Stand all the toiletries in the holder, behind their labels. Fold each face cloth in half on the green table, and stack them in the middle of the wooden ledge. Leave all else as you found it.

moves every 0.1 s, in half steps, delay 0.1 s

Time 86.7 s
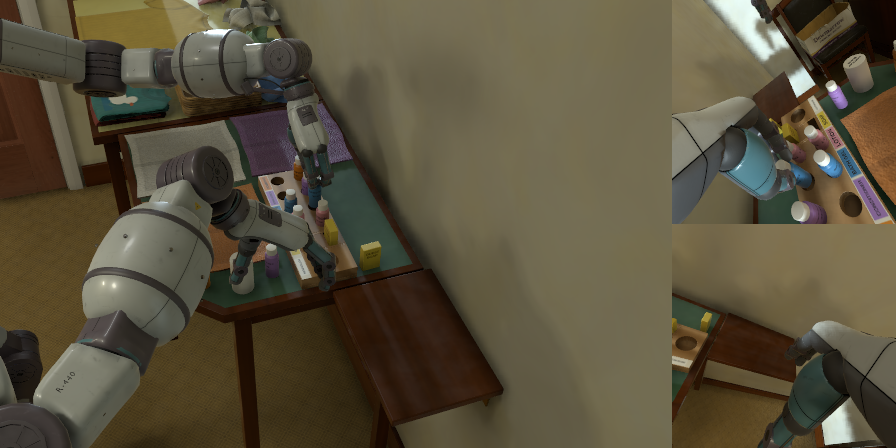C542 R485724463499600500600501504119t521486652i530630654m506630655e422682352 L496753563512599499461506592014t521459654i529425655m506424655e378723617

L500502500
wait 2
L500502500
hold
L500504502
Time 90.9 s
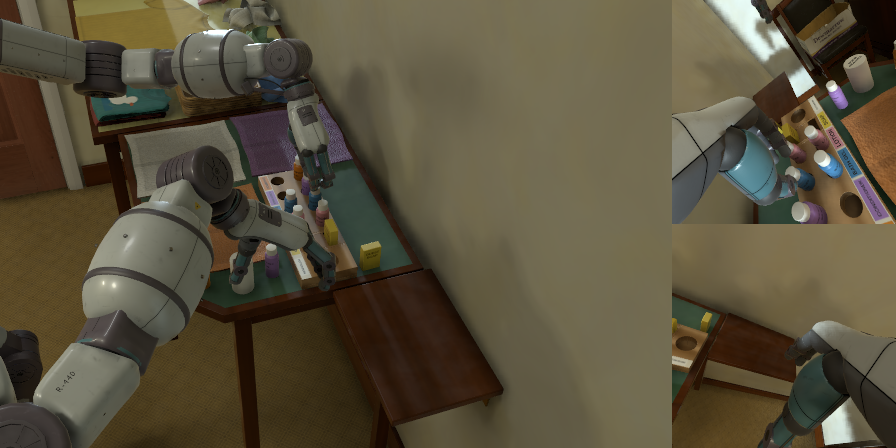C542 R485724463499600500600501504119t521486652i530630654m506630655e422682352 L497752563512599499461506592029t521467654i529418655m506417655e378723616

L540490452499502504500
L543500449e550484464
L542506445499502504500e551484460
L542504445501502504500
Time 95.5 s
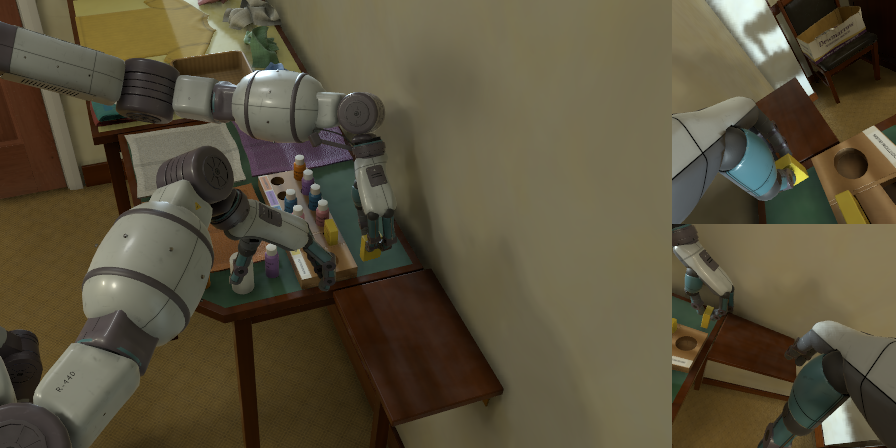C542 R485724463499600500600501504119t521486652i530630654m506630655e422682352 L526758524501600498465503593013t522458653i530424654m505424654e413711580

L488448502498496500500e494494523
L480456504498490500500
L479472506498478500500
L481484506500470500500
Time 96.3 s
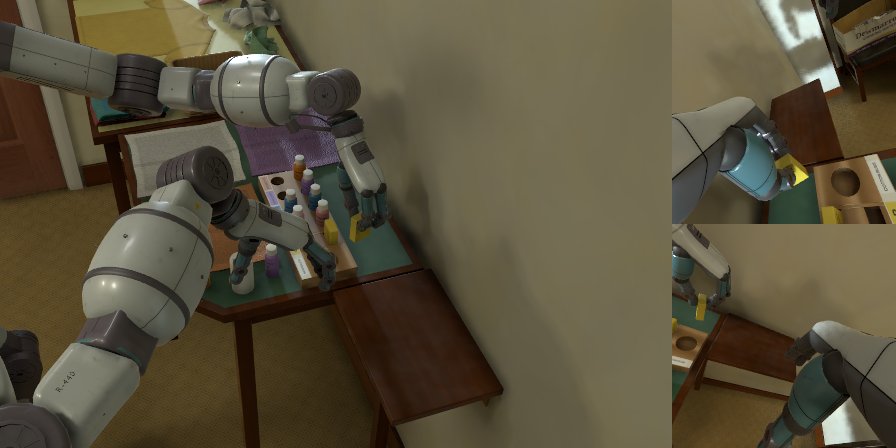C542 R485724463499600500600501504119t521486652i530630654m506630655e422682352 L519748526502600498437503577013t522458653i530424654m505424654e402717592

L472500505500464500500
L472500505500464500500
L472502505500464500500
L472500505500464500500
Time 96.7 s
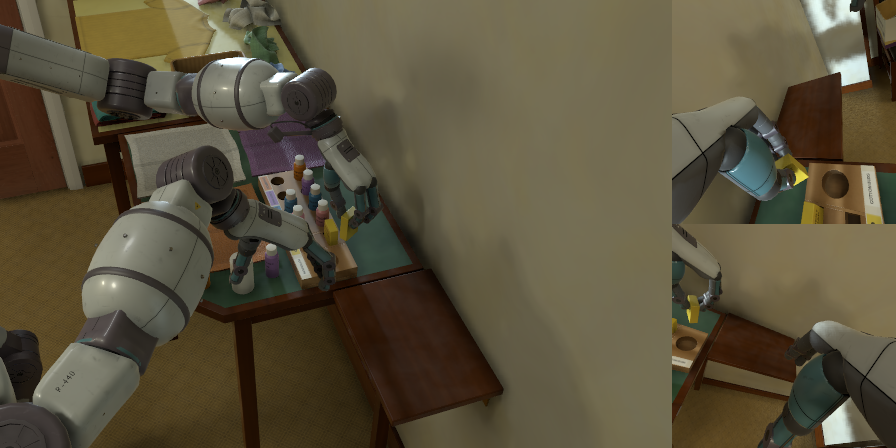C542 R485724463499600500600501504119t521486652i530630654m506630655e422682352 L514748527503600498419503558013t522458653i530424654m505424654e395723596

L472500505500464500500
L473500507500464500500
L471502506500464500500
L472500505500464500500
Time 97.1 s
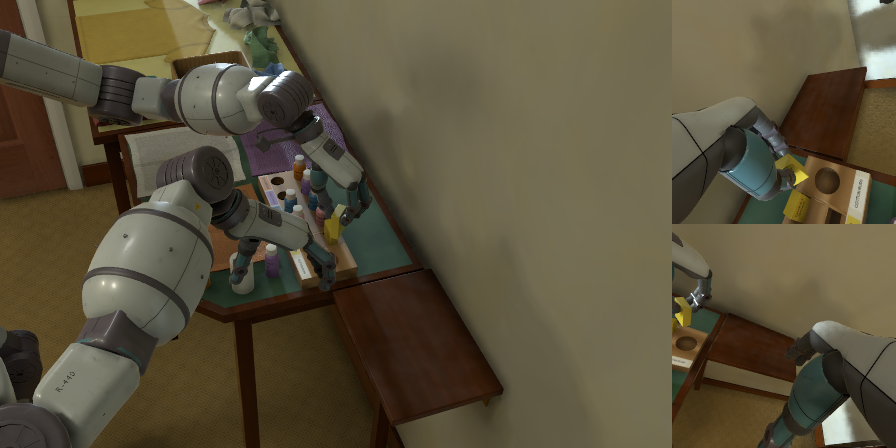C542 R485724463499600500600501504119t521486652i530630654m506630655e422682352 L509748529503600498408504539013t522458653i530424654m505424654e391727597

L472500505502464500500e482518499
L472500505502464502500
L472502505502464502500
L472502505500464502500
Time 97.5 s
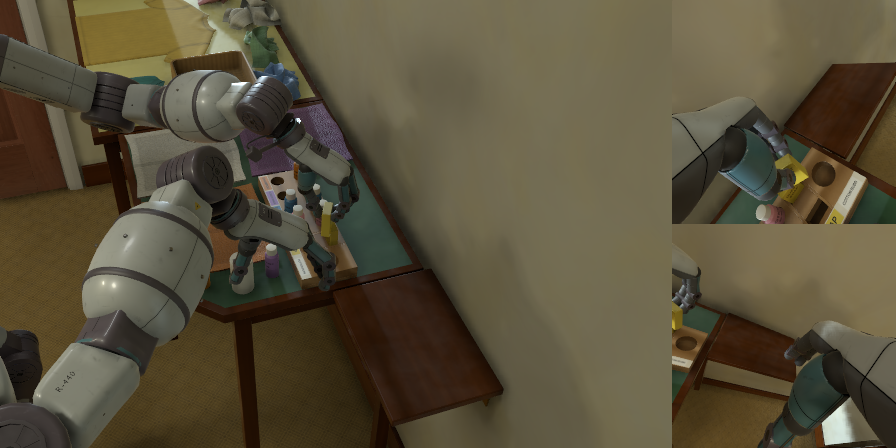C542 R485724463499600500600501504119t521486652i530630654m506630655e422682352 L503748530503600499401504514013t522458653i530424654m505424654e387732597

L472500505500464500500
L474500503502464500500
L478502502502464502500t500491497m501505498
L482506501502466502500
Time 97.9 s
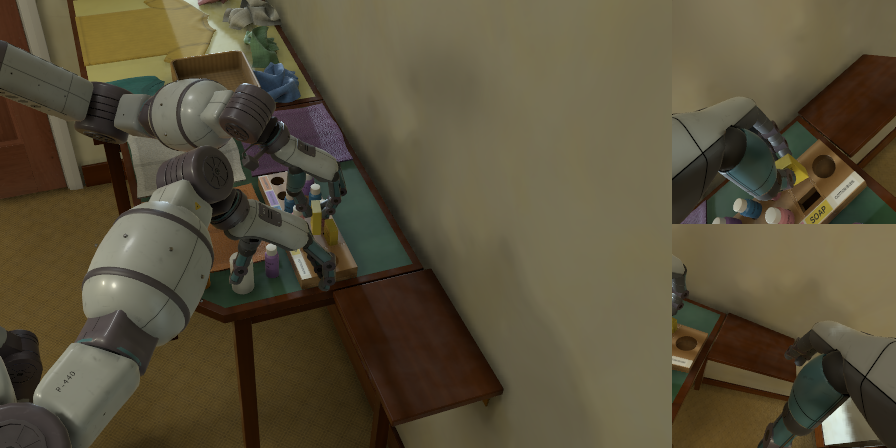C542 R485724463499600500600501504119t521486652i530630654m506630655e422682352 L498748531504600500401504489013t522458653i530424654m505424654e383736594

L482516503502472502500
L480524504502480502500
L484534503500488502500e485514499
L492540502
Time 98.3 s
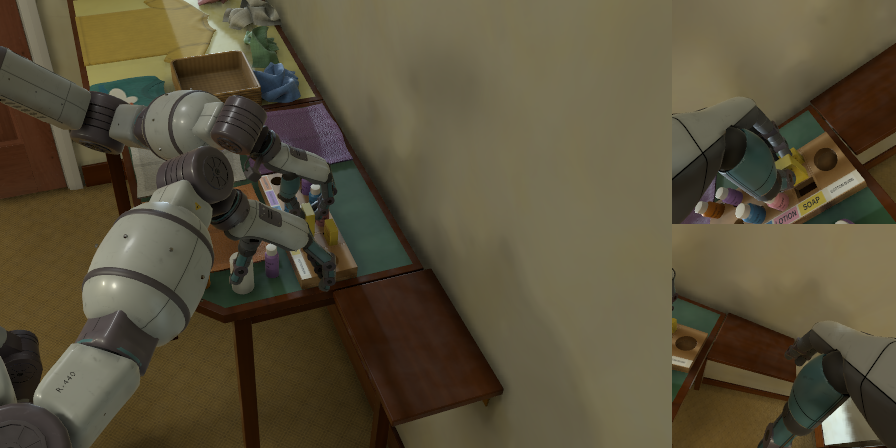C542 R485724463499600500600501504119t521486652i530630654m506630655e422682352 L494751532503600501404503471013t522458653i530425654m506425654e382740590

L498538500502500500500
L500532500
L500520500
L500514500
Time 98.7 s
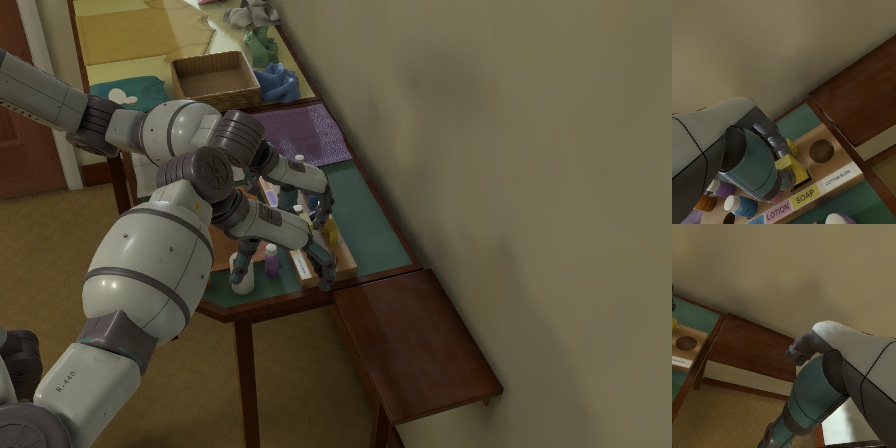C542 R485724463499600500600501504119t521486652i530630654m506630655e422682352 L494758532503600501405504470013t522458653i530425654m506425654e379742590

hold
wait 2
L500500502
L501502504498498500500
hold
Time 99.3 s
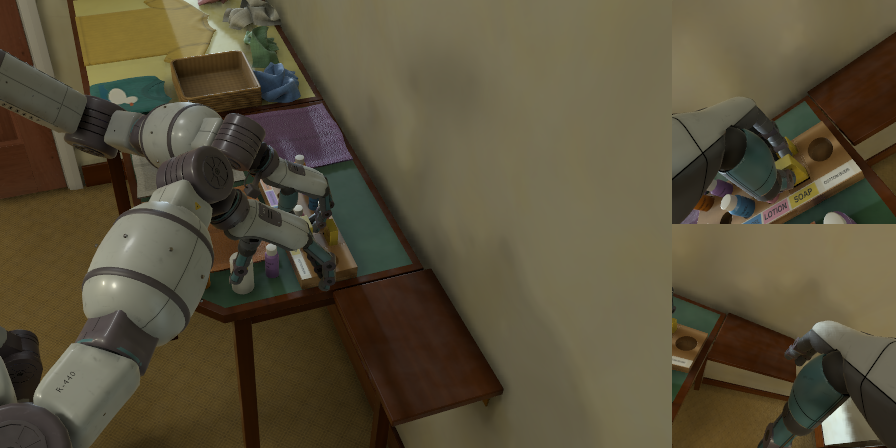C542 R485724463499600500600501504119t521486652i530630654m506630655e422682352 L494759532503600501405504470013t522458653i530425654m506425654e378743590

L500504500
L500506500
L500510500
L500512500
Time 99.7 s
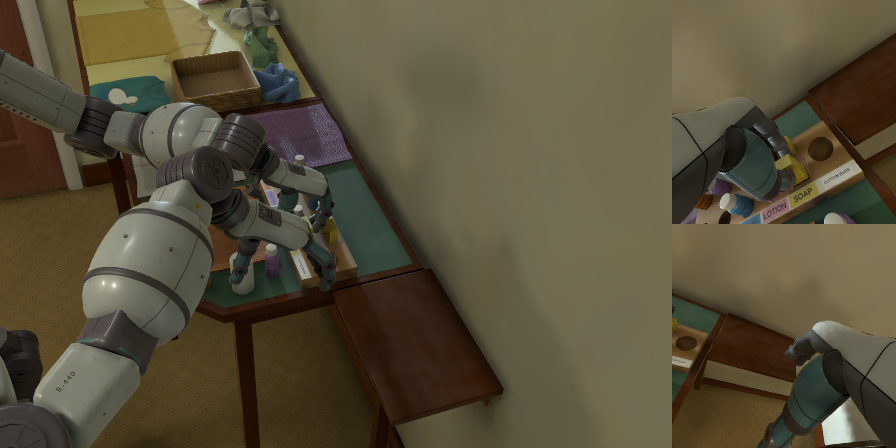C542 R485724463499600500600501504119t521486652i530630654m506630655e422682352 L494760533503600501405503469013t522458653i530425654m506425654e378743589

L500514500
L500516500
L500516500
L500514500
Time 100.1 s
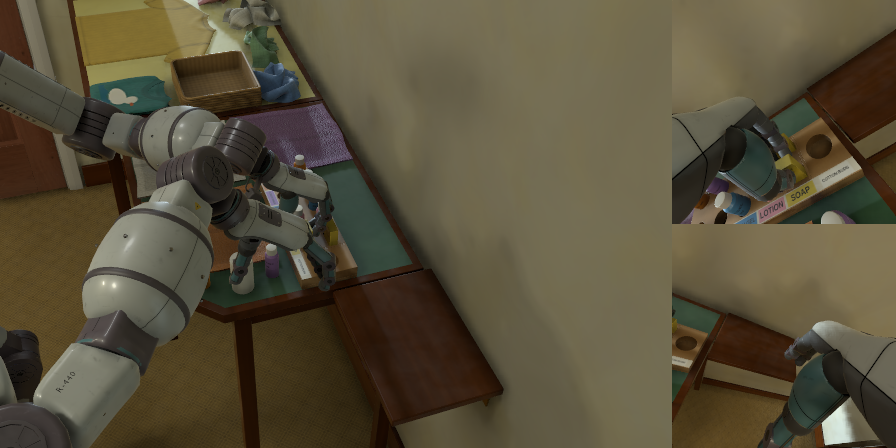C542 R485724463499600500600501504119t521486652i530630654m506630655e422682352 L494763533503600501405503469013t522458653i530425654m506425654e377744589

L500510500
L500508500
hold
hold
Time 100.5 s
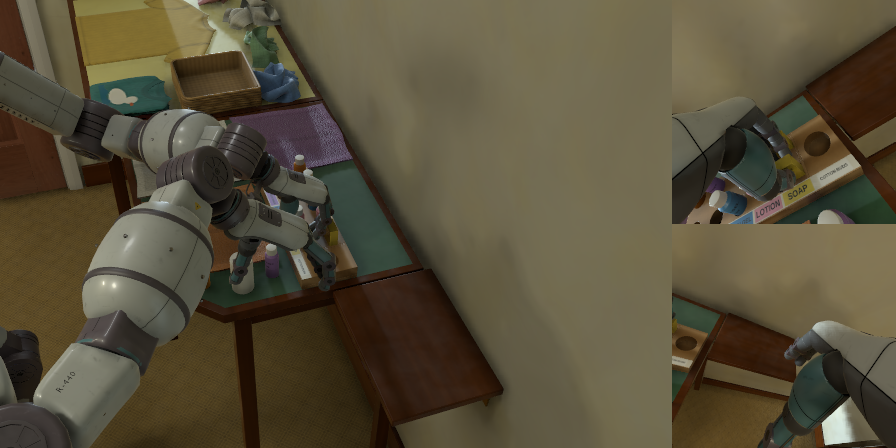C542 R485724463499600500600501504119t521486652i530630654m506630655e422682352 L494765533503600501405503469013t522458653i530425654m506425654e376745589

L500500500
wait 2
Lt500495499i500503499m500502499
Lt499500500i500501500m500501500
Lt500501500i500499500m500499500
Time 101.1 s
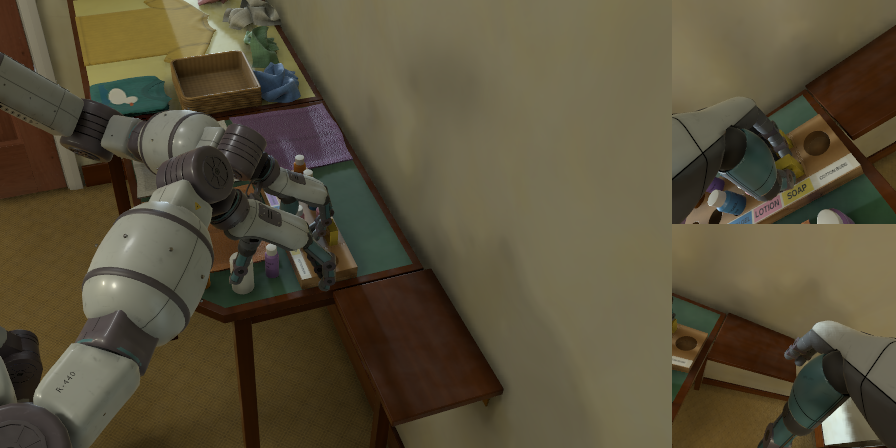C542 R485724463499600500600501504119t521486652i530630654m506630655e422682352 L494766533503600501405503469014t522459653i530424654m506425654e376745589

hold
Lt500500499i500498500m500498500
Lt500501500m500498500
Lt500504500i500496500m500495500
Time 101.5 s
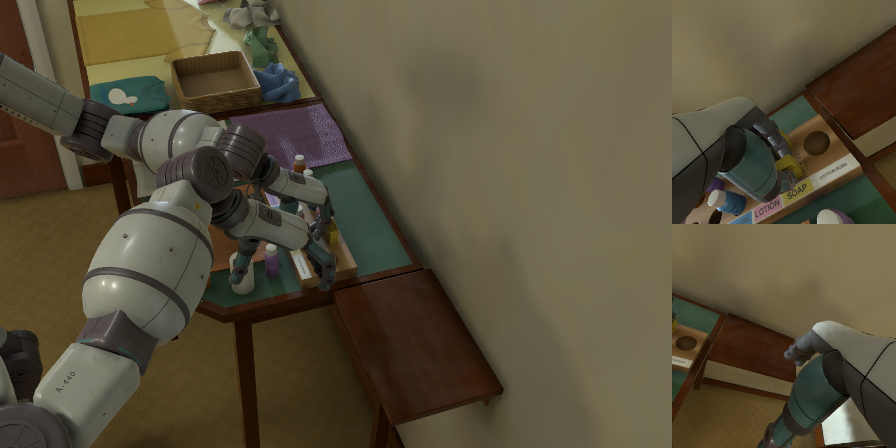C542 R485724463499600500600501504119t521486652i530630654m506630655e422682352 L494766533503600501405503469018t522461653i530422654m506423654e376745589

Li500497500
Lt500502500i500499500m500496500
hold
hold
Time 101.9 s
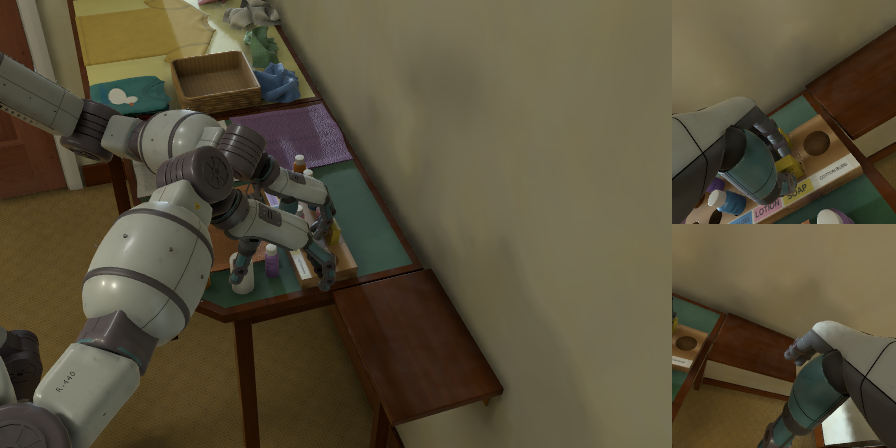C542 R485724463499600500600501504119t521486652i530630654m506630655e422682352 L494765533503600501405503469024t522464653i530420654m506419654e376745589

Lm500501500
hold
hold
L500496500t500503500i500497500m500498500
L500490500t500504500m500497500
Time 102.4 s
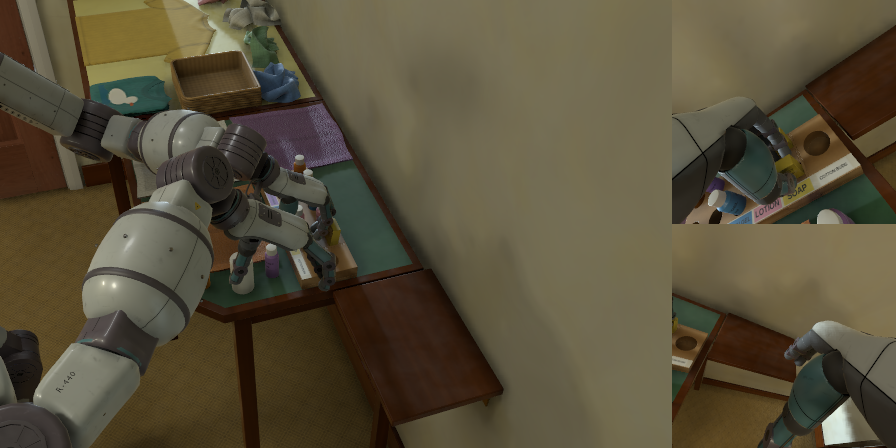C542 R485724463499600500600501504119t521486652i530630654m506630655e422682352 L494766533503600501405503469023t522464653i530421654m506419654e376745589

L500480500i500496500
L500474500
L500464500e515486505
L500458498e518484507
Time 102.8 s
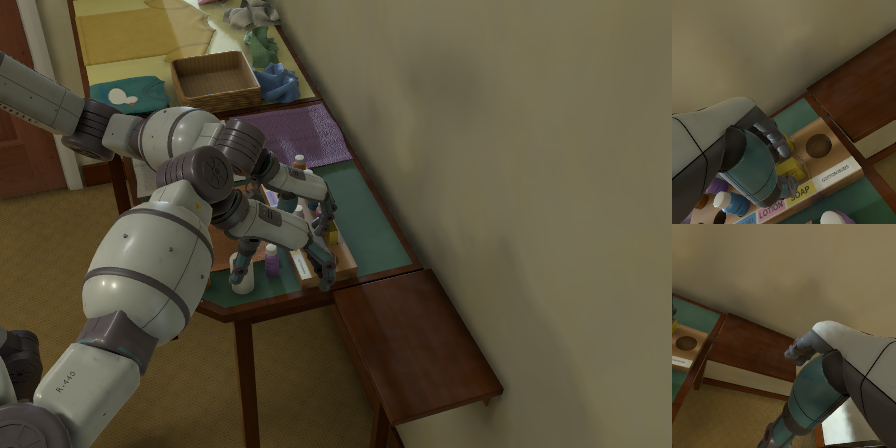C542 R485724463499600500600501504119t521486652i530630654m506630655e422682352 L494761533503600501405503469030t521467653i530417654m506416654e378743589

L495450495
L488454488
L477466478500504500500
L468482470500506502500
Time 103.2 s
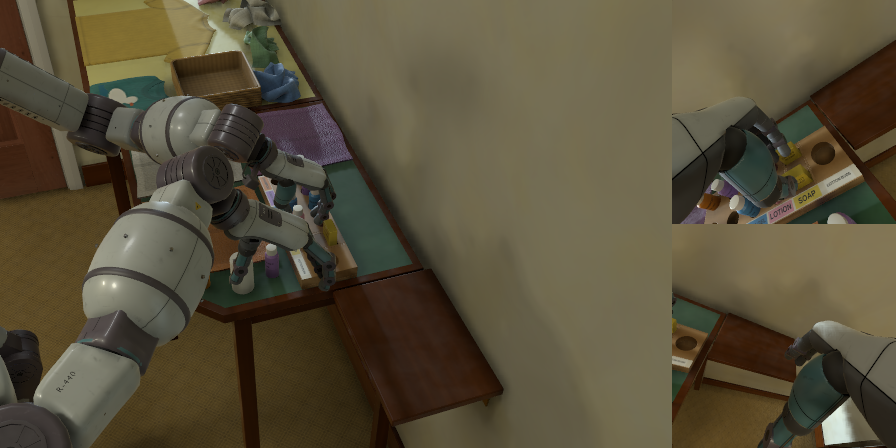C542 R485724463499600500600501504119t521486652i530630654m506630655e422682352 L492752531504600501405504469031t521467653i530416654m506416654e380742590

L461494465502506502500
L458498463500506500500
L458502461500506500500
L458504463500506502500e489508496
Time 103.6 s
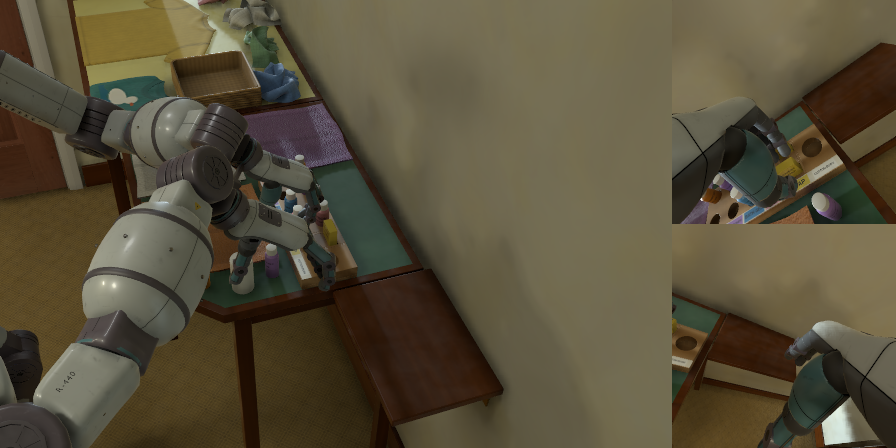C542 R485724463499600500600501504119t521486652i530630654m506630655e422682352 L485751524504600501404504474031t521467653i530416654m506416654e378744588

L463510464500506502500
L468522471
L478536480500504500500
L490542492
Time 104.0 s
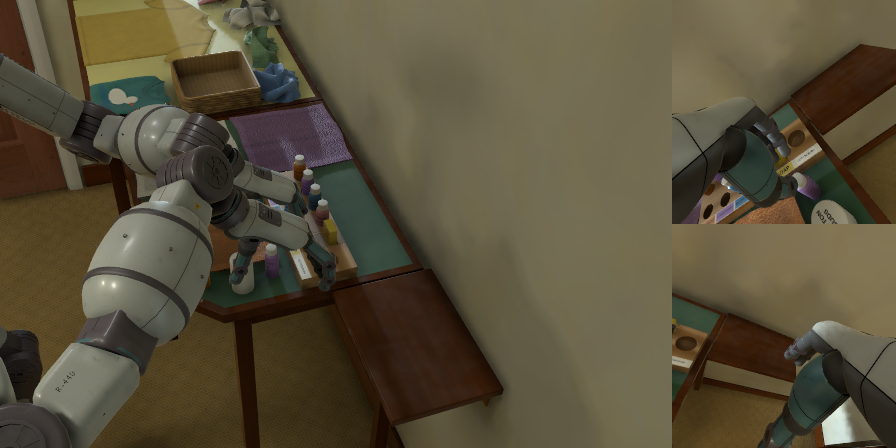C542 R485724463499600500600501504119t521486652i530630654m506630655e422682352 L478753518503600501403503477031t521467653i530416654m506416654e375746587

L498540500
L500534500
L502522500
L500516500
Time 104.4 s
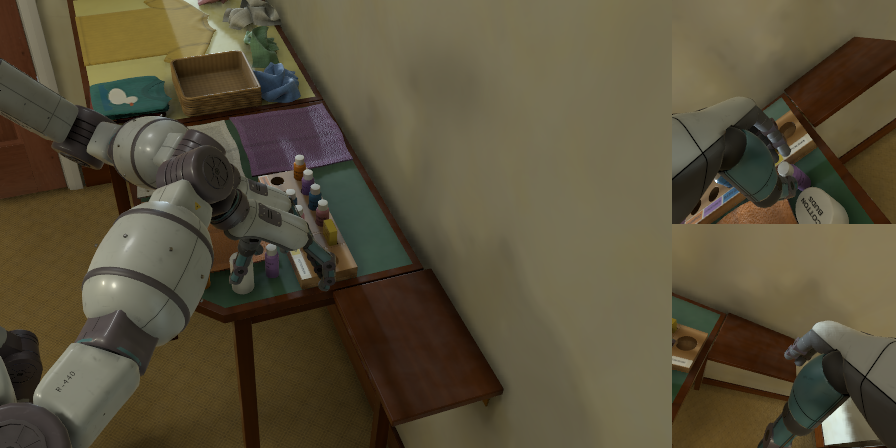C542 R485724463499600500600501504119t521486652i530630654m506630655e422682352 L477760517504600501403504478031t521467653i530416654m506416654e372748587

hold
hold
hold
Lt500499500m500501500
Lt500496500i500504500m500505500
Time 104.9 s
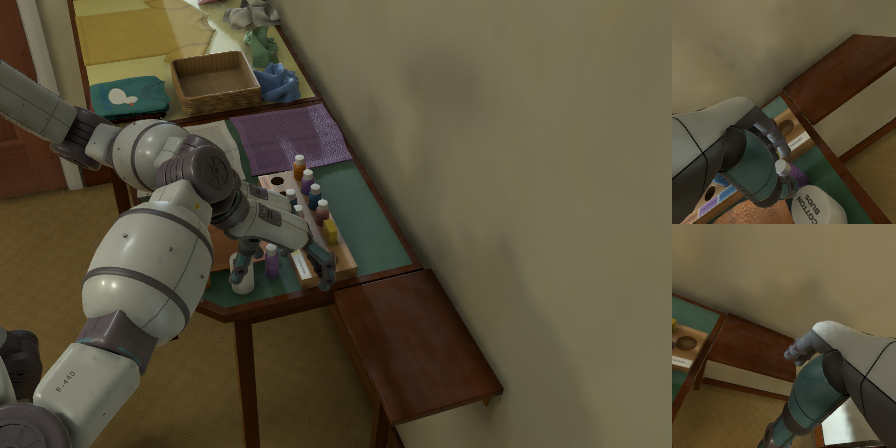C542 R485724463499600500600501504119t521486652i530630654m506630655e422682352 L477762517504600501403504478031t521467653i530416654m506416654e371749587

Li500507500
Li500503500m500505500
Lt500497500i500504500m500505500
Li500503500
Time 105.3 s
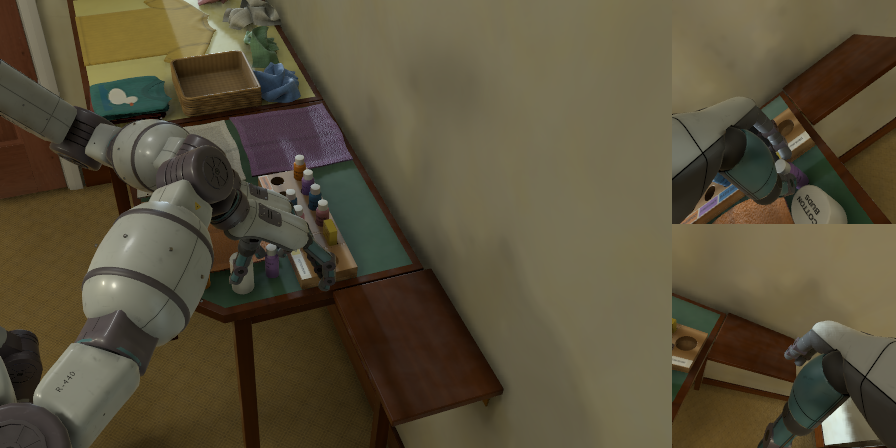C542 R485724463499600500600501504119t521486652i530630654m506630655e422682352 L477762517504600501403504478022t522464653i530421654m506422654e371749587

hold
Lt500497500
Lt500499500
Lt500496499i500502499m500502499
Lt500499500i500501500m499500500
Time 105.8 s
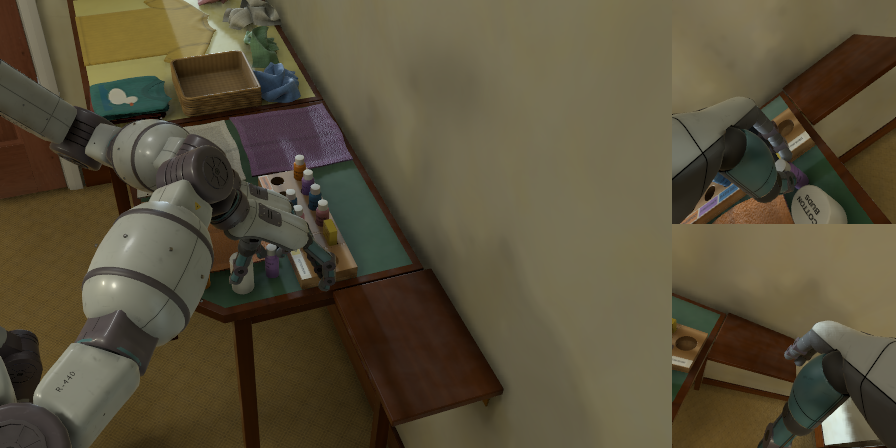C542 R485724463499600500600501504119t521486652i530630654m506630655e422682352 L477762517504600501403504478016t522461653i530424654m506425654e371749587

Lt500499500m500501500
Lt500495499i500503500m500502500
Lt500490497i500505498m501503498
Li500505498
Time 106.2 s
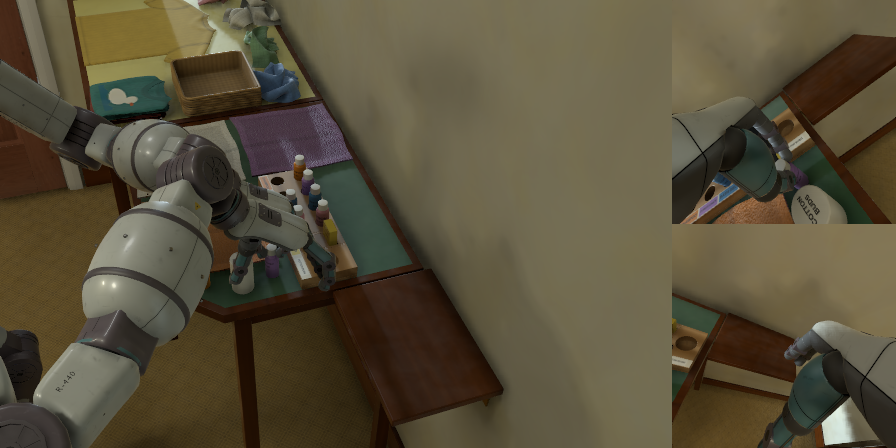C542 R485724463499600500600501504119t521486652i530630654m506630655e422682352 L477762517504600501403504478013t522459653i530426654m506425654e371749587

Lt500492498m500504499
Li500505499
Lt501492498m500505499
hold
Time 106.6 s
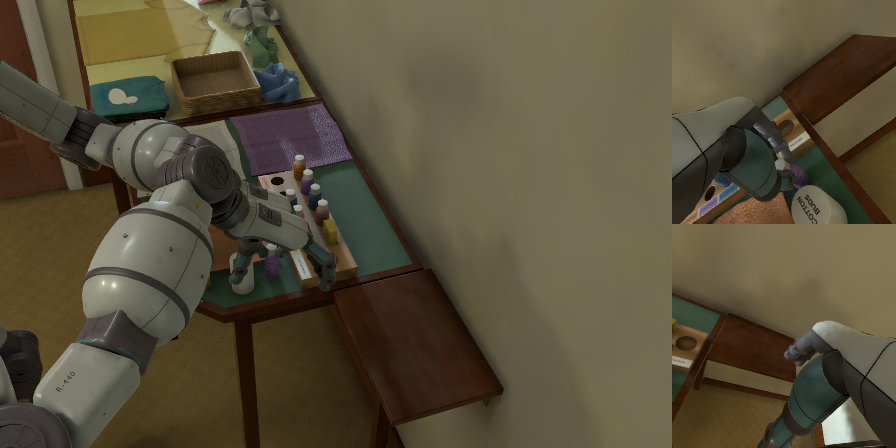C542 R485724463499600500600501504119t521486652i530630654m506630655e422682352 L477762517504600501403504478012t522458652i530427654m506426655e371749587

Lt501493498i500504499
Lt500495499i500502499m500503499
L500496500t500496499
L500488500i500501500m500502499
L500480500t500497499e513492504
L500472500e517488503
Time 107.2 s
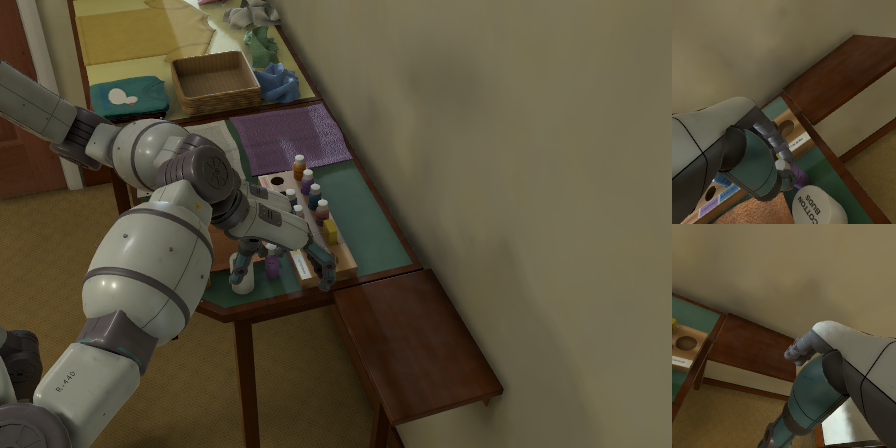C542 R485724463499600500600501504119t521486652i530630654m506630655e422682352 L477761517504600501403504478012t522459653i530426654m506426654e372748587

L500464500
L501456504t500498500
L496454513i499501500
L493462530
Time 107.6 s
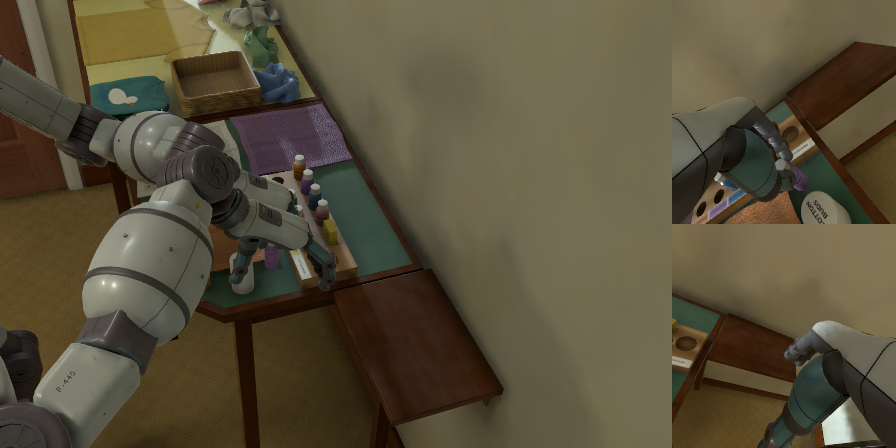C542 R485724463499600500600501504119t521486652i530630654m506630655e422682352 L477755518504600501403504478013t522459653i530426654m506426654e374747588

L489476549
L486492564
L485498568t500499500i501500500m500501500e467492551
L485500568e467490551
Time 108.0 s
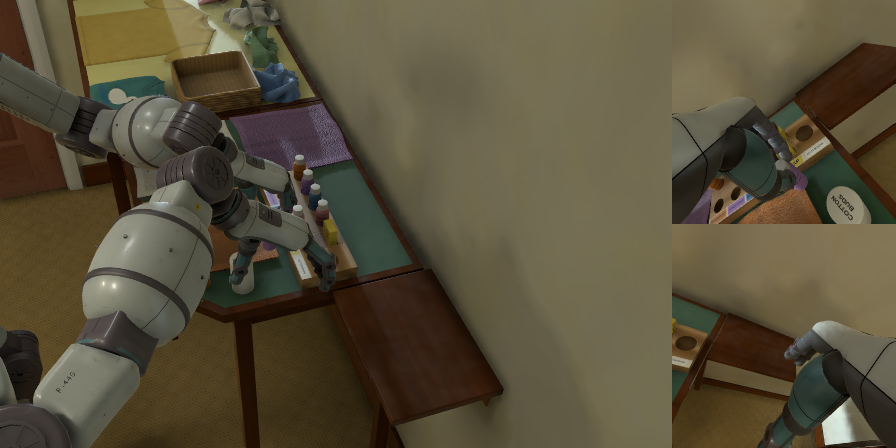C542 R485724463499600500600501504119t521486652i530630654m506630655e422682352 L475750526504600501403504478013t522460653i529426655m506426654e372745593

L485500568500498502500i500499500e465490550
L484500566t500499500e464490546
L484498566
L485500568
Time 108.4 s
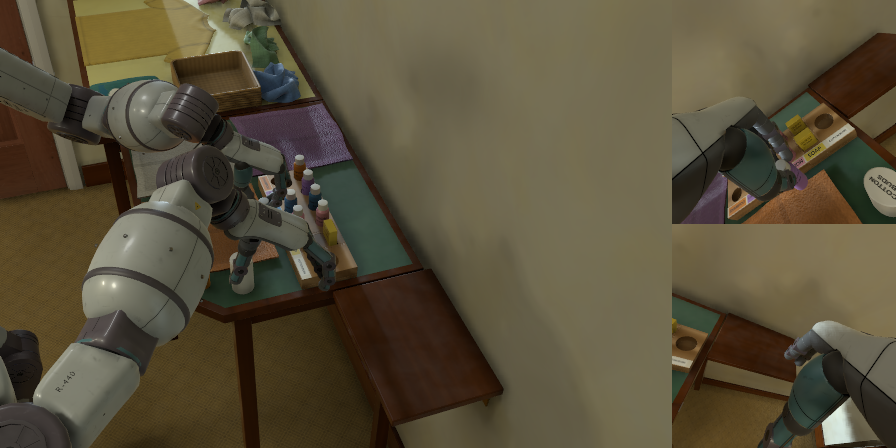C542 R485724463499600500600501504119t521486652i530630654m506630655e422682352 L471749541503600501403503477014t522460653i530425655m505426655e363743605

L485500568
L488500567
L492500567
L503500567
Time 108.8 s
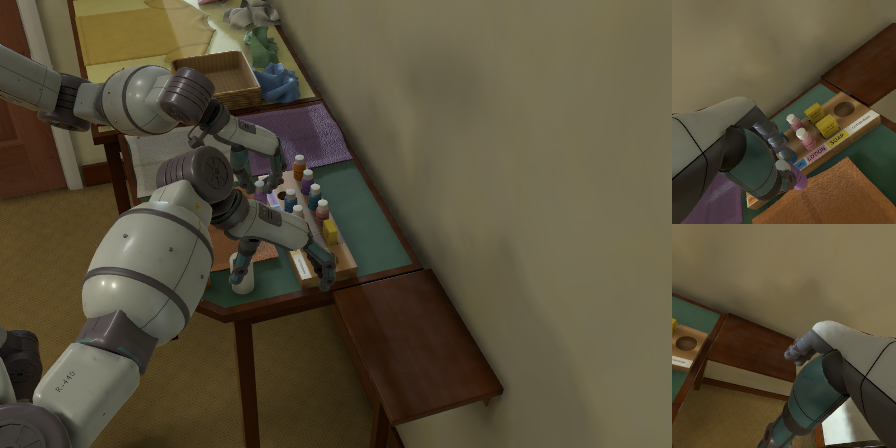C542 R485724463499600500600501504119t521486652i530630654m506630655e422682352 L469750553503600501403503477014t522460653i530425655m505426655e357741611

L516500564t500500499
L531500555e499480525
L542498541m500501500
L546500530t500498500
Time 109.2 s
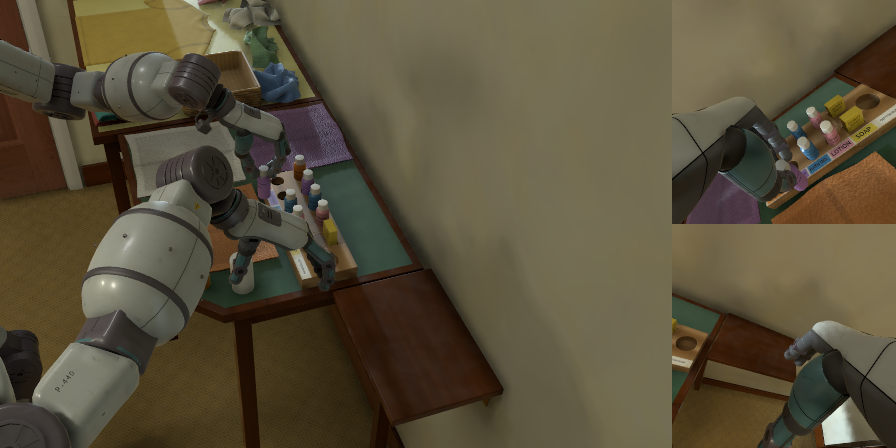C542 R485724463499600500600501504119t521486652i530630654m506630655e422682352 L471750565503600501403503477015t522461653i530425655m505426655e353738617

L543506520t500496499i500502499m500501499
L531512514
L516518507
L505520503t500497500i500501500
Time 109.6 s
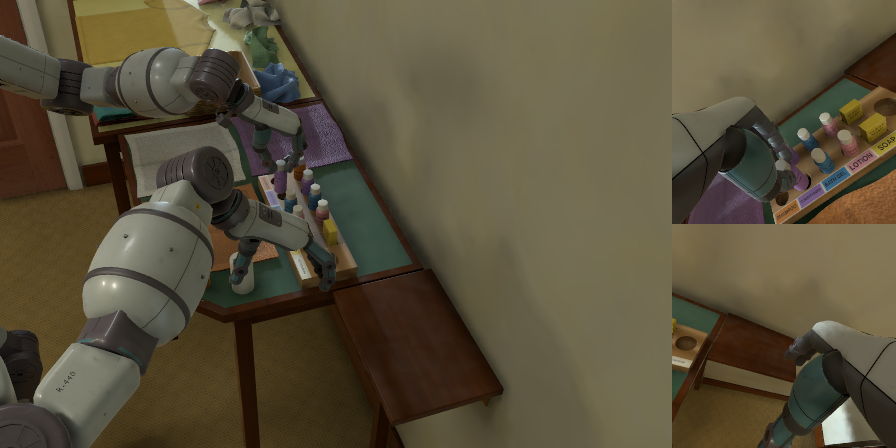C542 R485724463499600500600501504119t521486652i530630654m506630655e422682352 L480751570502600501403502477013t522459653i530426654m505426654e358736617

L502516502t500496500i500502500m500502500
L502510500t500495499m500503499
hold
Lt500496499
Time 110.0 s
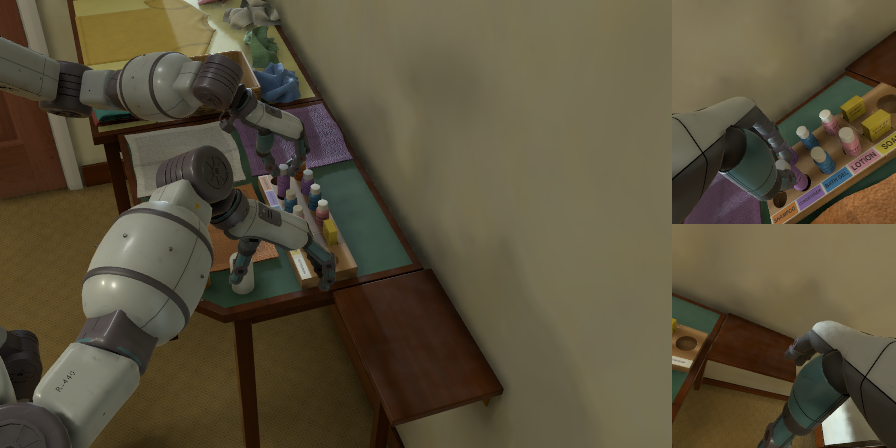C542 R485724463499600500600501504119t521486652i530630654m506630655e422682352 L481754571503600501403503477013t522459653i530426654m505426655e357737616

Lt500497499
Lt500498500
Lt500499500i500501500m501502500
L500498498500500498500
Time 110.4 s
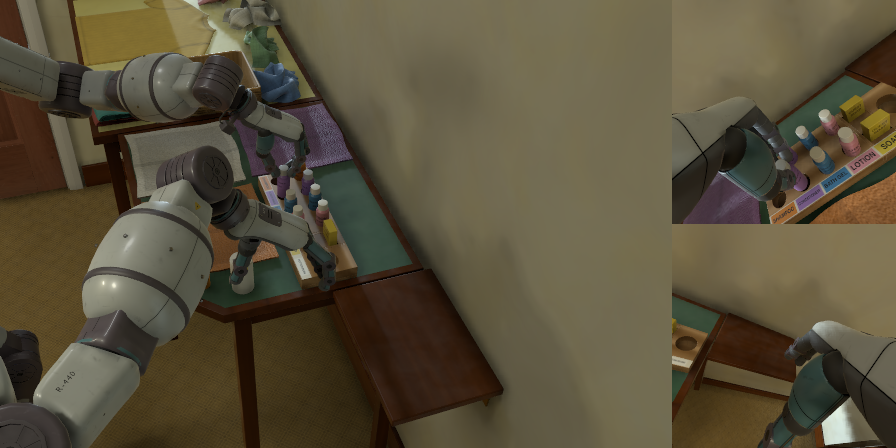C542 R485724463499600500600501504119t521486652i530630654m506630655e422682352 L481754570503600501403503477013t522460653i530426654m505426654e357737616

Li500499500
L500500498
L502504500t500499500m500501499
L502508498
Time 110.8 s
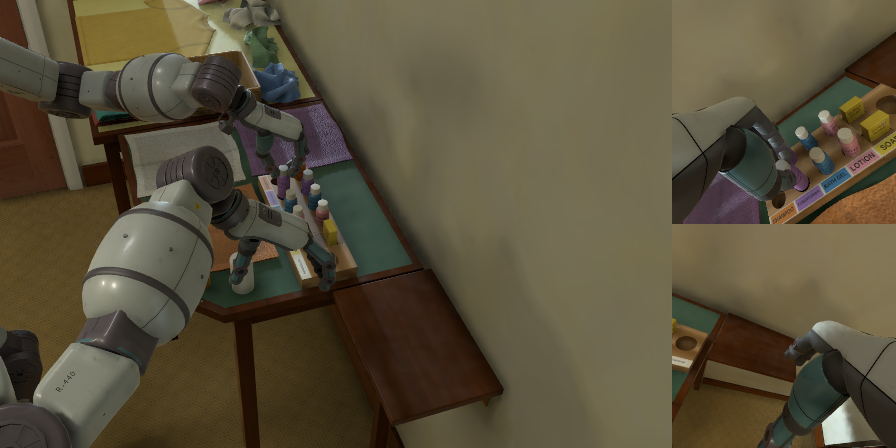C542 R485724463499600500600501504119t521486652i530630654m506630655e422682352 L481754570504600501403504477014t522460653i530426655m506426655e356737616

L500510500i500501500
L500512500
L500514500
L500516500
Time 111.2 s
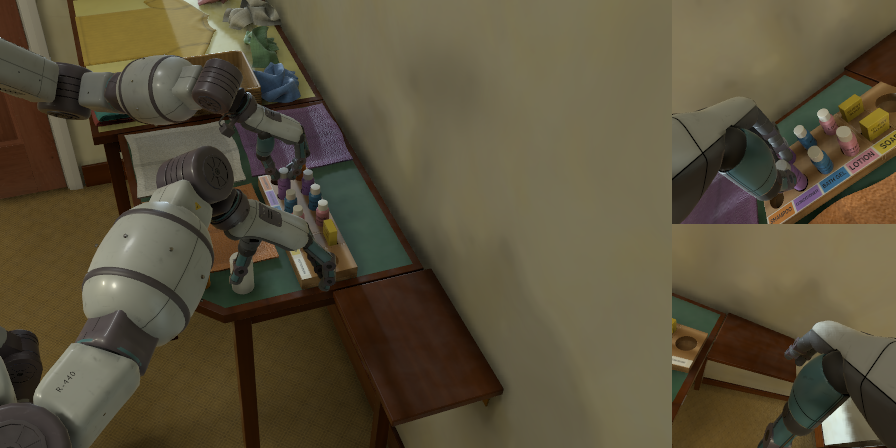C542 R485724463499600500600501504119t521486652i530630654m506630655e422682352 L481756570504600501403504477014t522460654i530426655m506426655e356738616

L498516500
L498514500
L500510500m500501500
L502506500
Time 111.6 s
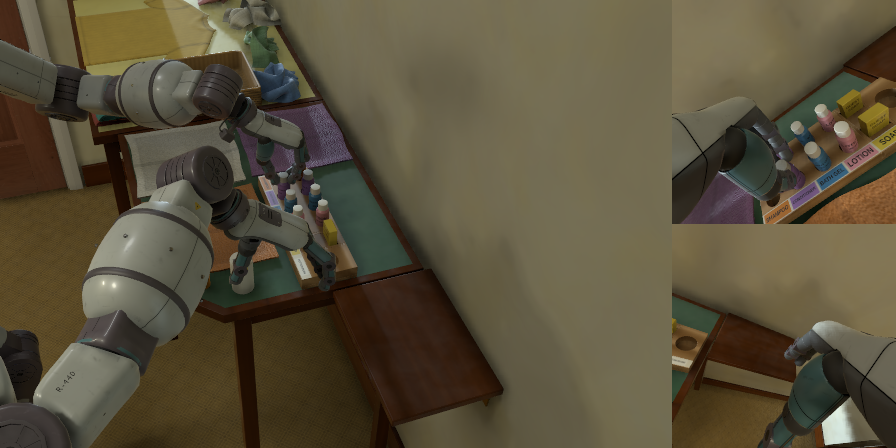C542 R485724463499600500600501504119t521486652i530630654m506630655e422682352 L481759570504600501403504477014t522460654i530426655m506426655e355739616

L500504500
hold
hold
hold
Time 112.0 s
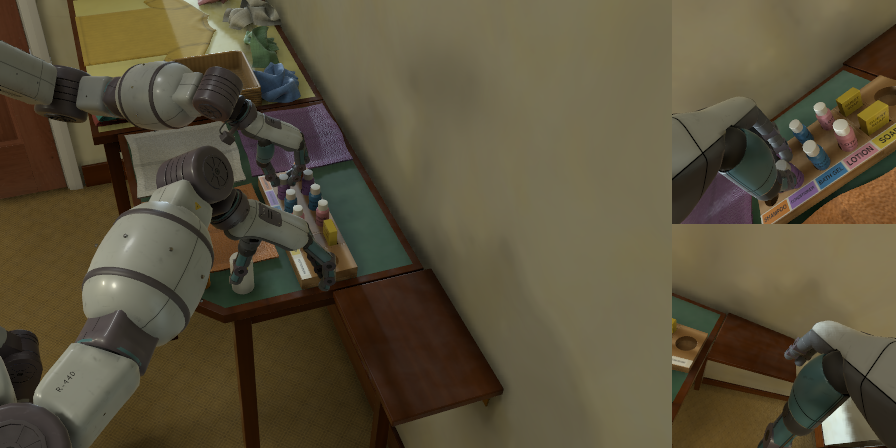C542 R485724463499600500600501504119t521486652i530630654m506630655e422682352 L481760570504600501403504477014t522460654i530426655m506426655e354739615

L500500500498500500500t500499500
Lt499500500m500501500
Lt500501500i500499500m500499500
Lt500501500
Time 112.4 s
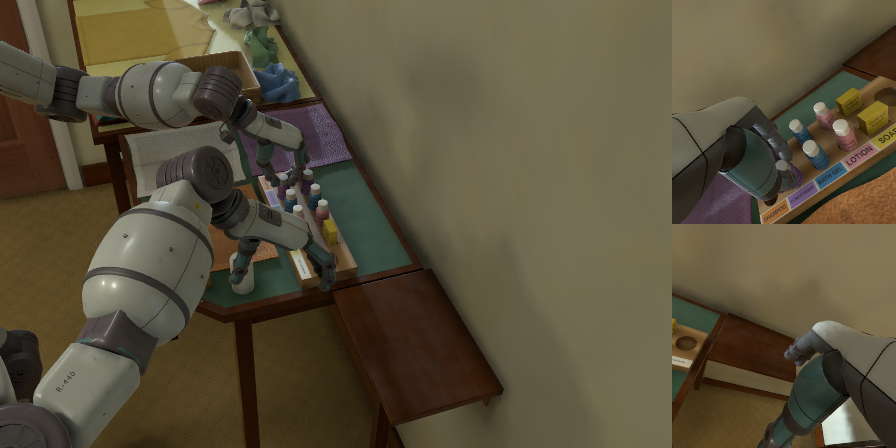C542 R485724463499600500600501504119t521486652i530630654m506630655e422682352 L481760570503600500403503477014t522461654i530426655m506426655e354739615

Lt500501500i500498500m500498500
Lt500502500i500498500m500498500
Lt500505500i500494500m500494500
Lt500504500
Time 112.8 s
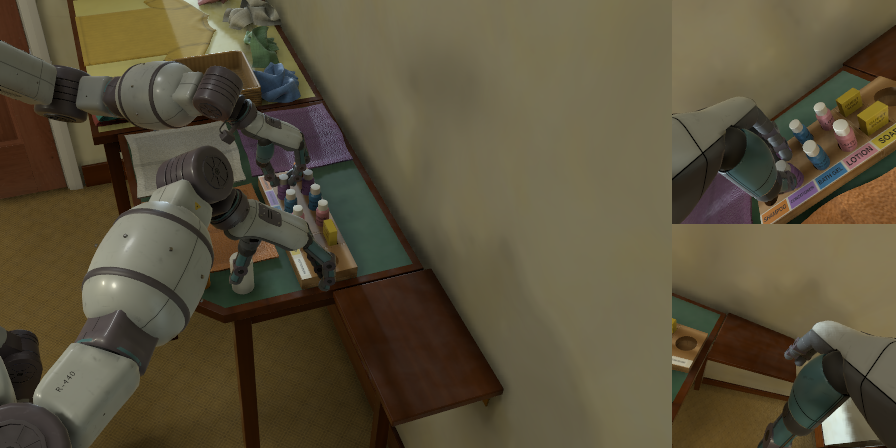C542 R485724463499600500600501504119t521486652i530630654m506630655e422682352 L481760570503600500403503477018t522463654i530424655m506424655e354739615

hold
hold
Lt500500499
hold
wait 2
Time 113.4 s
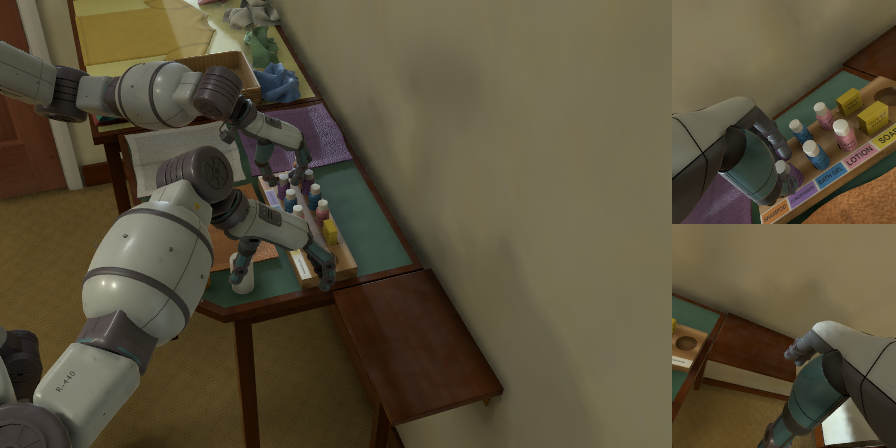C542 R485724463499600500600501504119t521486652i530630654m506630655e422682352 L481760570504600500403503477026t522466653i530419655m506419655e354739615

hold
L500496500t500503500i500497500m500497499
L500490500
L502482500
L500474498
L497466493
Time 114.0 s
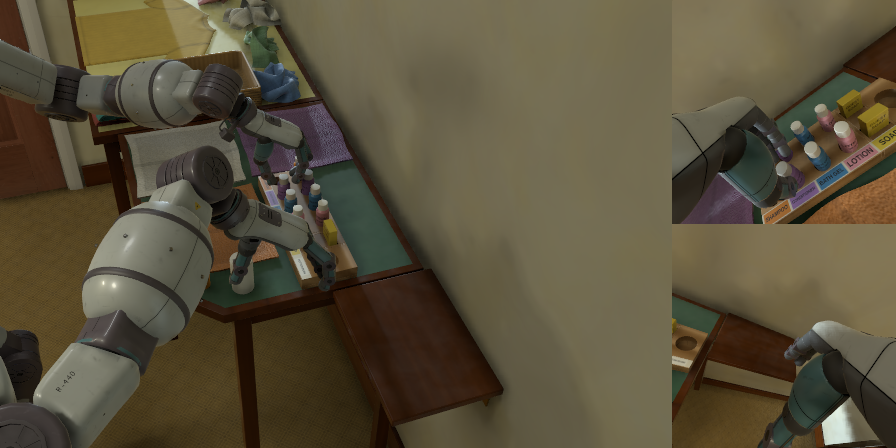C542 R485724463499600500600501504119t521486652i530630654m506630655e422682352 L481758570503600500403503477032t522468653i530416655m506416654e355739616

L491462485500502500500e512488508
L482472469
L471484455500504500500
L462496438500504500500
